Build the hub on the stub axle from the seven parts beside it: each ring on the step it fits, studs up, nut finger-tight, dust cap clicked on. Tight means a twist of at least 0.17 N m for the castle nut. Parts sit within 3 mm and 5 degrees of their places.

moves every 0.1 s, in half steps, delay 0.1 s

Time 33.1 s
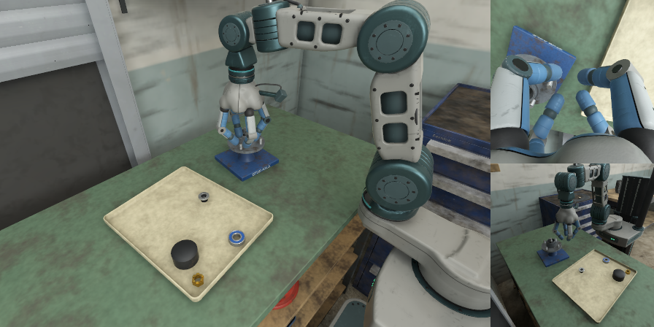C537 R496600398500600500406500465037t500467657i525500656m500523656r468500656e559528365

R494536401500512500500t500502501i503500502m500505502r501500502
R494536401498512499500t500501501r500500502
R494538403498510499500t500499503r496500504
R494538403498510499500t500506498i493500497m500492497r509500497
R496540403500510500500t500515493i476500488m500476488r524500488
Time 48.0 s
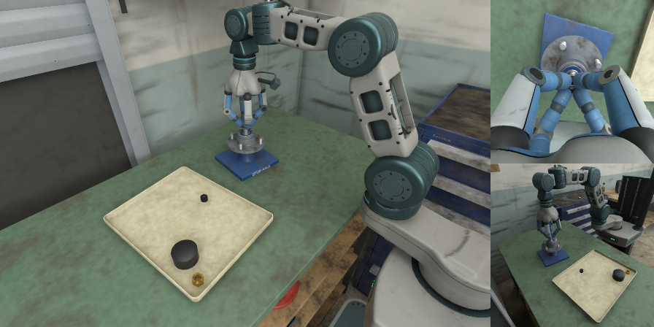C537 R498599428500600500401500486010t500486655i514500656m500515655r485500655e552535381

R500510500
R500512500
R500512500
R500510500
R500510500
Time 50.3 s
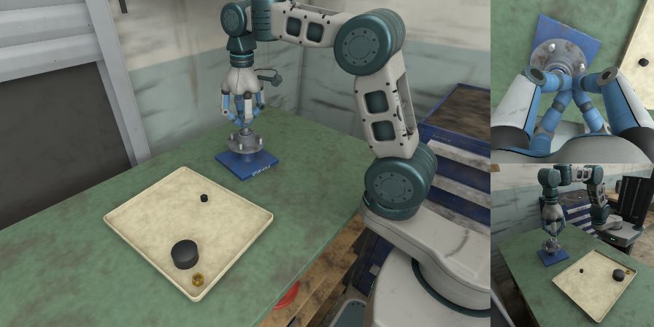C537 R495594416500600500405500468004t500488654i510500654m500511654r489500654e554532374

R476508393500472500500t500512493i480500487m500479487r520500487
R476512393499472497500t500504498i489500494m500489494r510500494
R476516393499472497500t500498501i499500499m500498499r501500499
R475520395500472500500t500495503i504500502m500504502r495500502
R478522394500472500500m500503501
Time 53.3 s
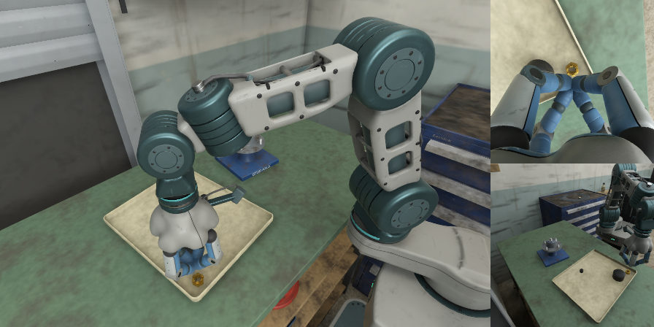C537 R474617324500600500463500407006t500487655i511500653m500512654r489500653e541530339

R500522500i504500502
R500532500t500501500i499500500m500498500r501500500
R500540500
R500534500t500501500m500498500r502500500
R503522499
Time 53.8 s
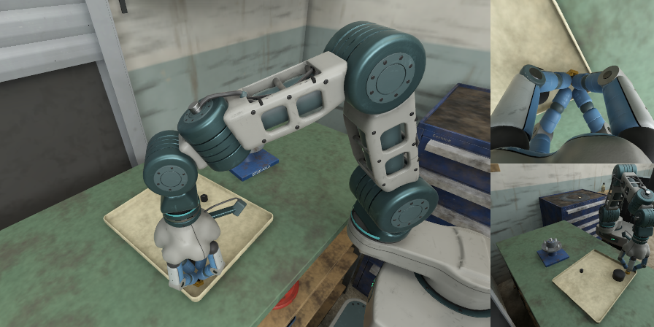C537 R474625324500600500463500407008t500485656i512500655m500513655r487500655e538532338

R508510497t500499500i500500501
R516502493m500500499
R526502489i501500501m500500499r501500500
R535502484m500499500r501500500
R538502481m500500501
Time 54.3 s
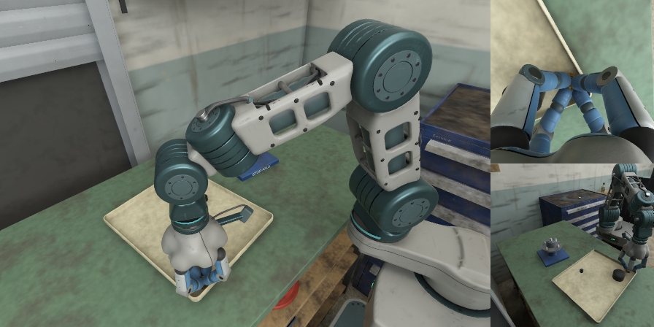C537 R478626322500600500463499407010t500484656i511500655m500513655r486500656e542530338

R540502481i501500501m500499501
R540502480
R540502480501500498500
R540502480t500501500
R539504483m500501500
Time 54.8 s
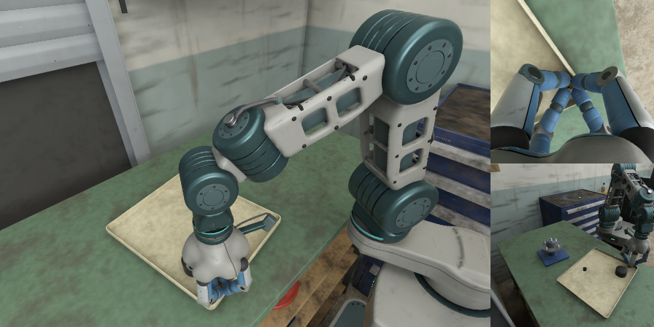C537 R488626317499600500463500407009t500483656i512500656m500511655r484500657e549528338

R529504488
R518502492t500501500
R508502497t500498500i504500500m500505501r500500499
R501500498t500494501i510500501m500511502r494500500
Rt500492501i512500502m500513503r492500501
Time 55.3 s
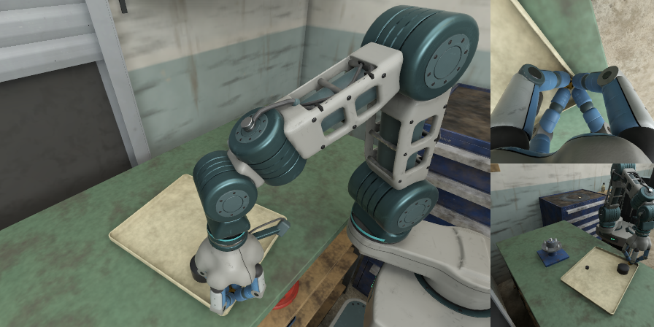C537 R492626315500600500463500407015t500481657i516500656m500515655r482500657e551527338

R497502501t500493501m500512503r492500501
R499506502m500511502
R500512500m500511503r498500500
R500516500m500512504
R500518500i501500500m500513505
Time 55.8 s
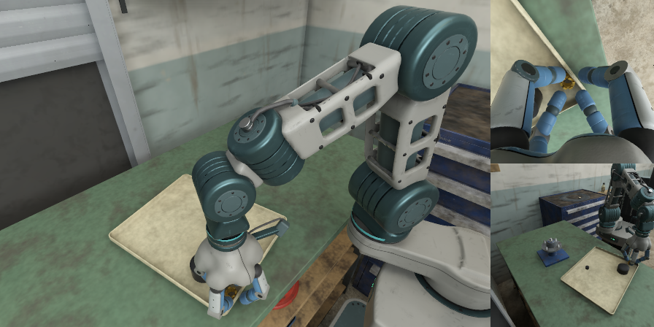C537 R492627315500600499463499407026t500474658i525500658m500519654r474500658e551527338

Rm500515506
Rm500517507
Rm500519508
Rm500520509
R501512503m500521509
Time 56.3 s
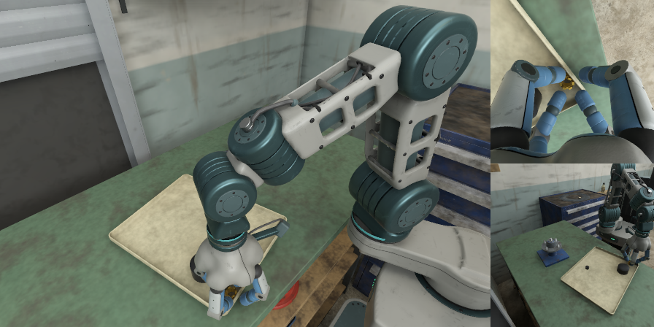C537 R491627315499600499463498407026t500474658i526500658m500519653r474500658e551527338

R501504503m500523509
R500494500m500523509
R499486497m500523508
R501484498503496499500t500493500i507500500m500525504r493500500
R504488501502484501500m500514500
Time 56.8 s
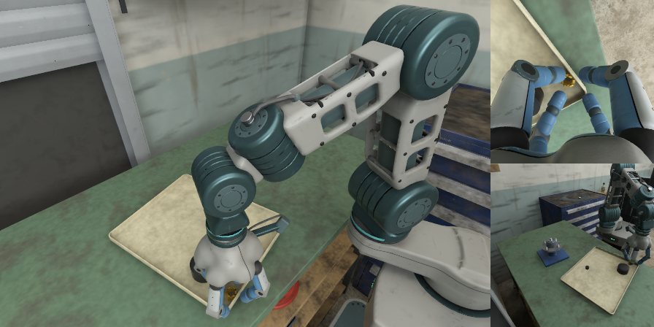C537 R492624315500600500464500407052t500472658i527500658m500543663r473500658e552527338

R507494505500472500500t500495500m500494497
R512498507500468500500m500485496
R516500509500468500500m500486496
R519500507500468500500
R520500510500468500500
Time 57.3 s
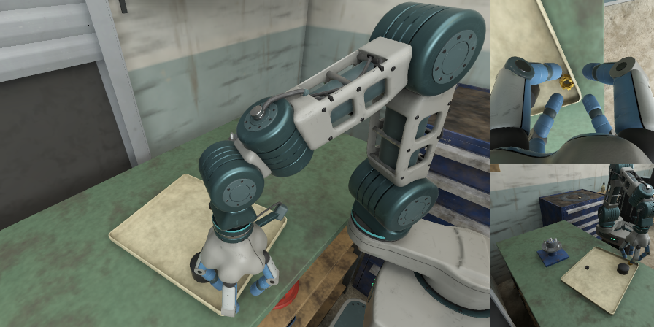C537 R495623317500600500491500400048t500468658i532500658m500534658r468500658e556526341

R518500509500468500500
R516500509500468500500m500499500
R510500506500468500500
R507500503500470500500
hold
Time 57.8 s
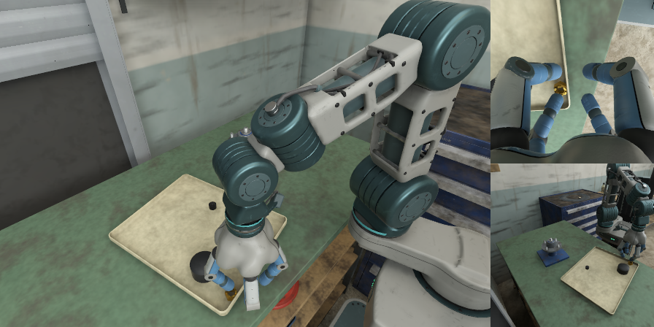C537 R499623318500600500521500402046t500468658i532500658m500533658r468500658e559526343

R502500501
R502500501501500498500
hold
R500500500500500500500
R500502500
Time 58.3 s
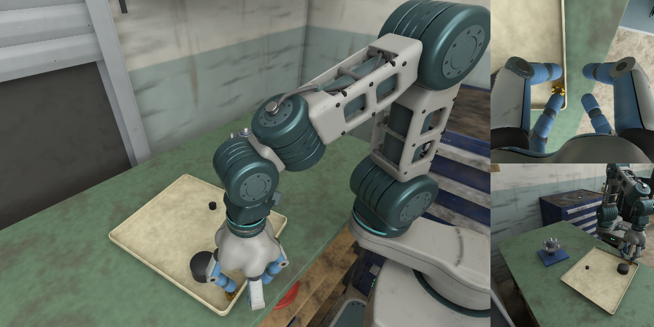C537 R499623318500600500523500403046t500468658i532500658m500533658r468500658e559526343

R500508500
R500514500
R500514500
R500510500
R498506499
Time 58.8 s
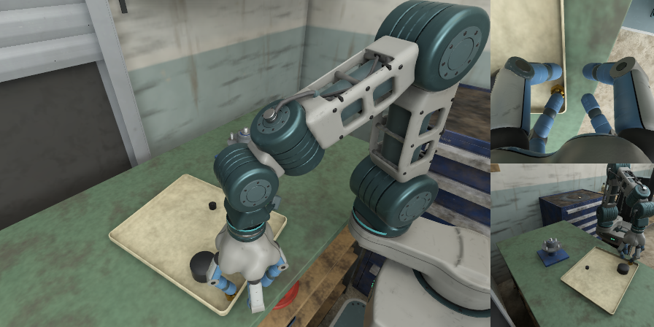C537 R499626318500600500523500403046t500468658i532500658m500533658r468500658e557526343

R499504504
R501502513
R503500525
R503500529
R504500532
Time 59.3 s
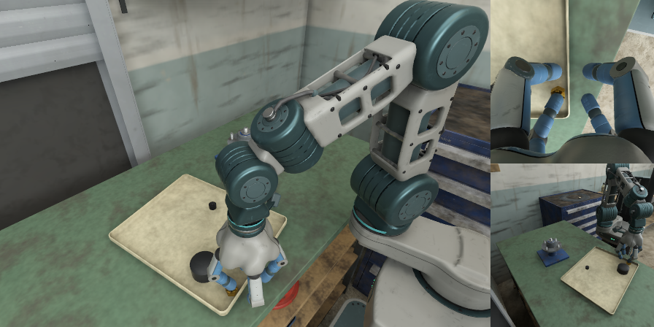C537 R499627323500600500523500403046t500468658i532500658m500533658r468500658e558526345

R504500532
R503500531
R503500531
R503500531
R499500530
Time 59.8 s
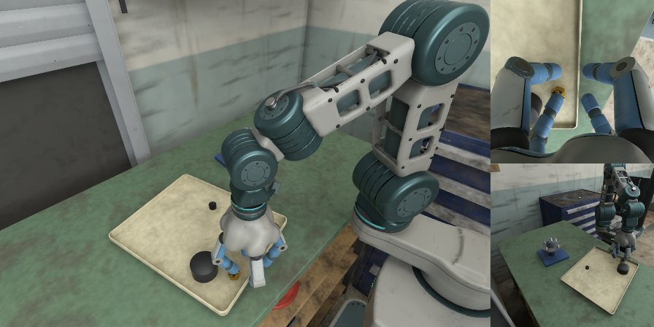C537 R500627331500600500523500403046t500468658i532500658m500533658r468500658e561526348

R493500527
R482500523500502500500
R475500520502504501500
R470502516502504501500
R471502512500504500500
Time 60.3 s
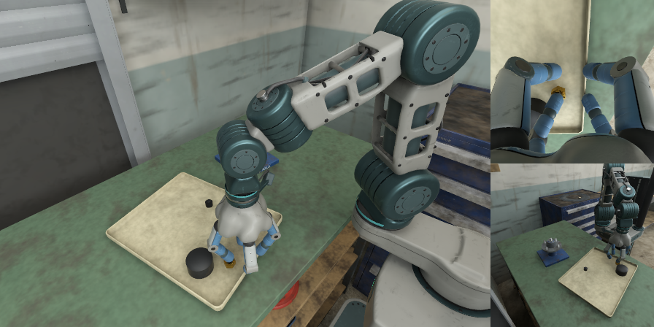C537 R496626337501600500521500402047t500468658i533500658m500534658r468500658e558527349

R471502514499504502500i499500499m500498499
R473502513501504503500
R479502509502504501500
R487500506
R494496504
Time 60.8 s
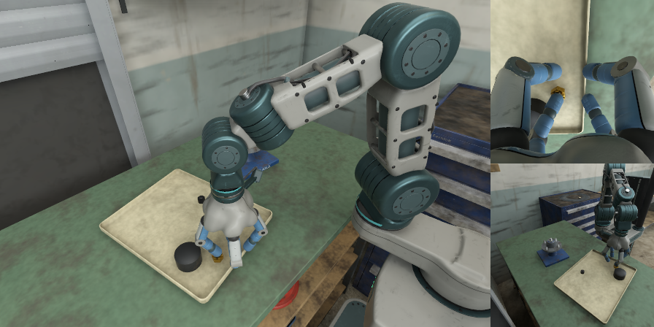C537 R490626339501600500518500402047t500468658i532500657m500534657r468500658e553528349

R497490501m500497500
R498484499m500497499
R496482499499504502500t500506500i501500501m500499500r505500500
R494486500500518500500m500501500
R492488499500530500500t500506500r505500500
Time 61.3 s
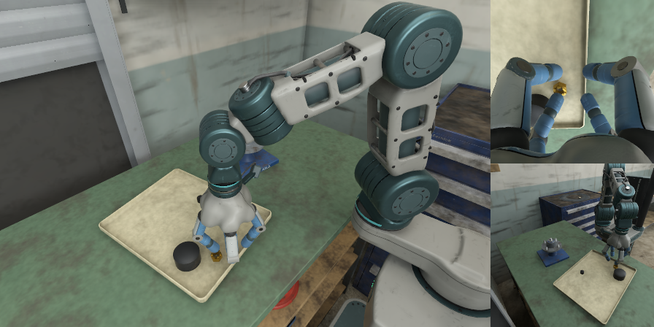C537 R489623340500600500513500401041t500472658i533500658m500532657r471500658e554528349

R488490497500534500500t500503499i495500499m500495499r504500499
R488490497500534500500t500501500i498500500m500499500r502500500
R488492497500534500500i494500500m500496500
R488492497500534500500i495500500m500496500
R488496497500534500500m500496500
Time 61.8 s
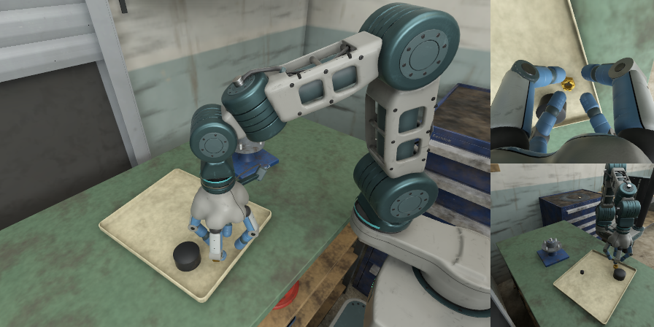C537 R486620339500600500481500402035t500474658i528500658m500528657r474500658e552528347

R488498497500534500500
R488500497500532500500
R488500497500532500500
R488500497500534500500e488504502
R490500498500530500500
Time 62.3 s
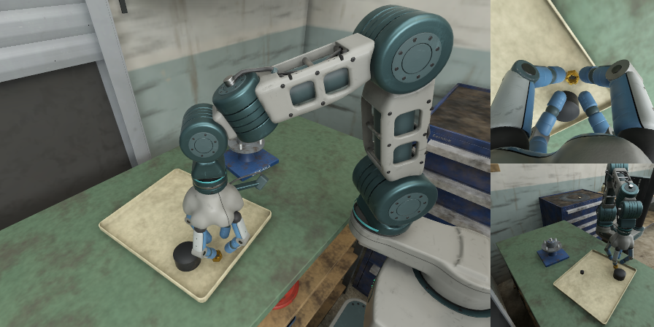C537 R483620338500600500451500413033t500474658i526500657m500526657r474500658e549528346

R496500500500518500500
hold
hold
hold
R498522499500504500500
R497544497500510500500
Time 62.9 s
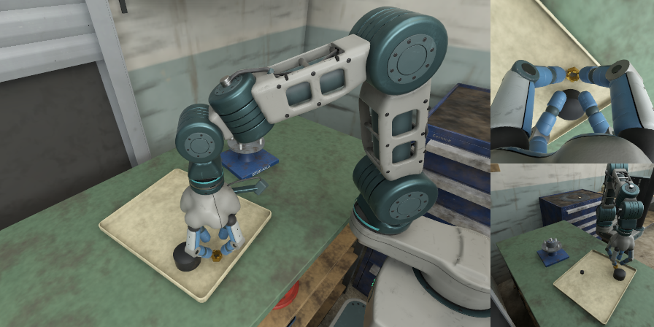C537 R482621338500600500444500417033t500474658i526500657m500526657r474500658e548529346

R497544497
R500530500
R502514501
hold
hold
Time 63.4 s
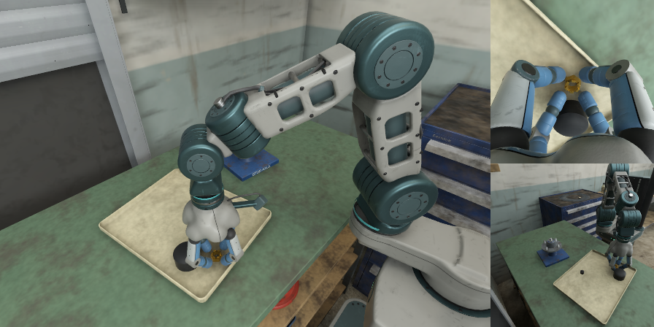C537 R482629338500600500441500419033t500474658i526500657m500526657r474500658e545530346

hold
Rt500506500i495500500m500496501r505500500
hold
Rt500506500i495500500m500495500r505500500
Rt500506500i495500500m500494500r505500500
Rt500504500i495500500m500497500r505500500
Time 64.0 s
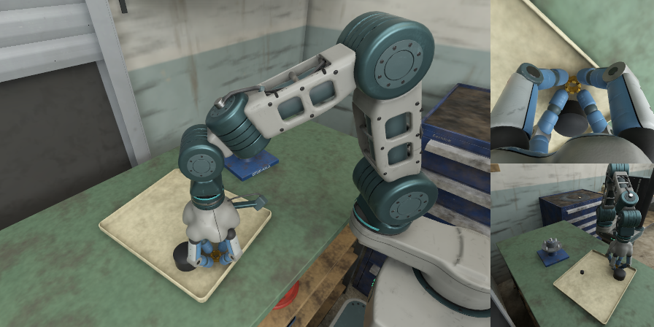C537 R482629338500600500441500419023t500480658i521500657m500522658r479500658e545530346

Rt500500499i495500500m500499499r505500500
Rt500505498i496500498m500493497r505500498
Rt500511495i488500494m500485493r512500494
Rt500516493i481500489m500478489r519500489
Rt500516492i479500488m500476488r521500488
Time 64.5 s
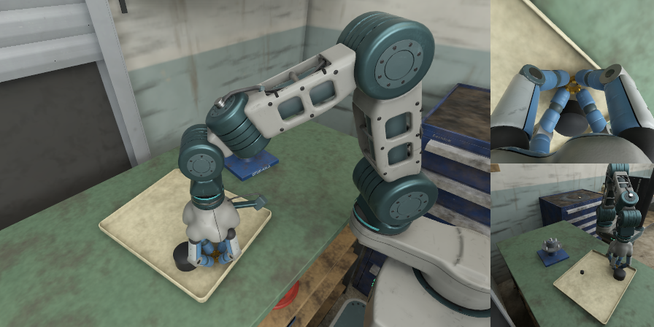C537 R482629338500600500441500419019t500482658i519500658m500521658r482500658e545530346

Rm500477488
hold
hold
R501476507500492500500
R503452519500482500500
R507442546500474500500
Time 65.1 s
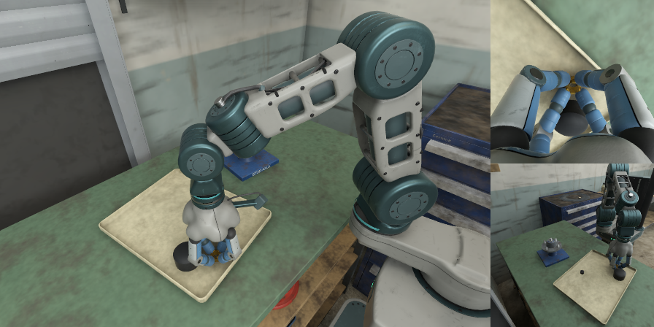C537 R482626339500600500444500417018t500483658i518500657m500520658r482500657e547529347

R510444571500470500500
R514448590500468500500
R518452595500468500500
R517458597500466500500
R514462598501466498500
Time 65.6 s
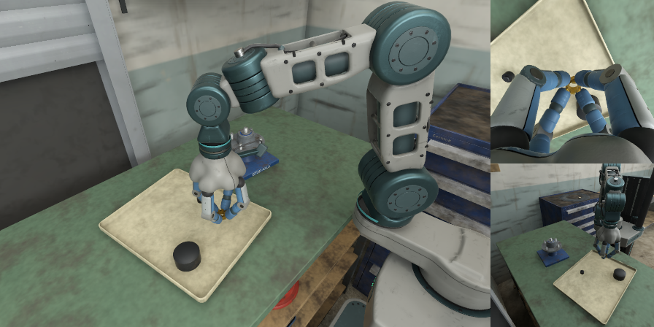C537 R485611359499600500470500405018t500483658i518500657m500520658r482500657e556528356

R516464599501466498500
R516464599500468500500
R518466600500468500500
R517470602502466501500
R517472602502466501500
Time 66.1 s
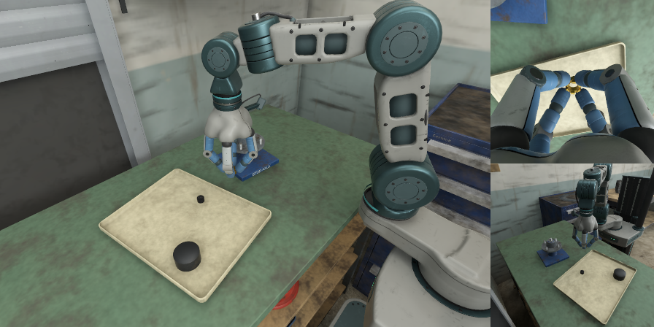C537 R490602386500600499501499400018t500483658i518500657m500520658r482500657e559529366

R517472602500468500500
R517476604500468500500
R517480604502466501500
R516486601502466501500
R516492595500468500500
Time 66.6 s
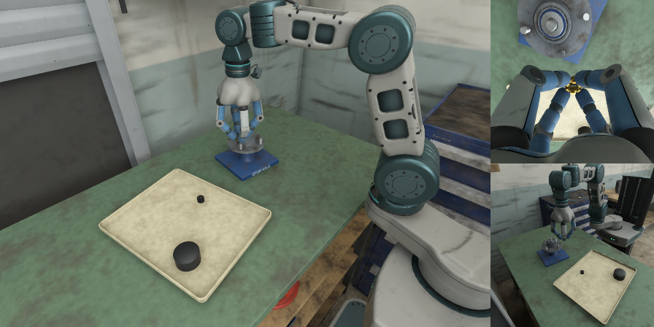C537 R495595414500600500532500405018t500483658i518500657m500520658r482500657e557533379

R511504575500468500500
R508512551502470501500
R505510526502480501500
hold
hold
